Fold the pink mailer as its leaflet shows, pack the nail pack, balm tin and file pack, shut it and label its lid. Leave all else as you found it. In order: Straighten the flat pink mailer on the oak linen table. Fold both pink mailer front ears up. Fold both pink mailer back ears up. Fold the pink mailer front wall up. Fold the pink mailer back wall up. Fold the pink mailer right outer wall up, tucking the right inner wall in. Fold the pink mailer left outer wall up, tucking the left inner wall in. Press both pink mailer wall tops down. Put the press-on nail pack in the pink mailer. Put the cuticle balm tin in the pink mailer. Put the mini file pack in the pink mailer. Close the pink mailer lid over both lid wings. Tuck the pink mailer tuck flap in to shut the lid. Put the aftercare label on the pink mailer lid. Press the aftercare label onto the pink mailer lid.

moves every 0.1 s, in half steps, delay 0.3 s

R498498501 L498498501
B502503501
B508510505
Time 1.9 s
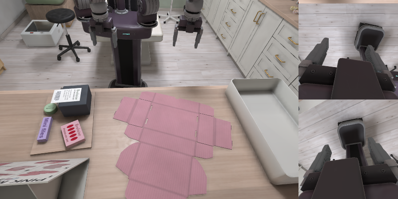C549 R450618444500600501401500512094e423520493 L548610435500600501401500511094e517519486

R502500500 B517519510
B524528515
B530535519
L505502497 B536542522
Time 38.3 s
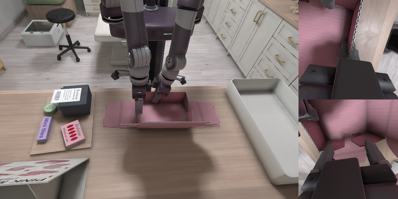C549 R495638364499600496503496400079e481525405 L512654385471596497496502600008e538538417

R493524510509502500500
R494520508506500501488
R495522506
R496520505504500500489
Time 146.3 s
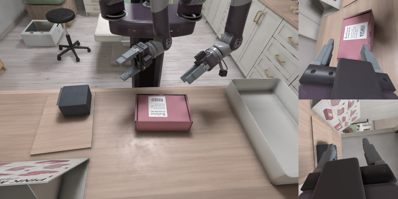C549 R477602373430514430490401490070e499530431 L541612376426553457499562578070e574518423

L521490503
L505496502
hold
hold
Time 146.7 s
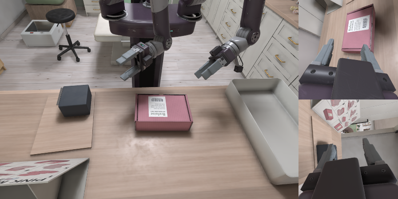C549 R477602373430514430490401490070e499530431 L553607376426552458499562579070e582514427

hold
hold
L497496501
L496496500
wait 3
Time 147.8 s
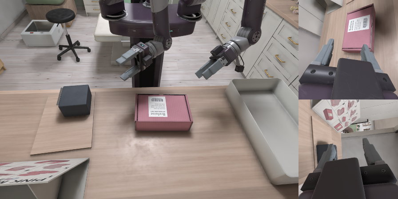C549 R477602373430514430490401490070e499530431 L553607376426552458499562579070e581514427

hold
hold
hold
hold
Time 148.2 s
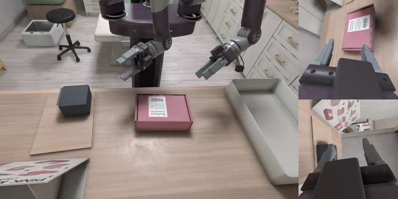C549 R477602373430514430490401490070e499530431 L553607376426552458499562579070e581514427

done
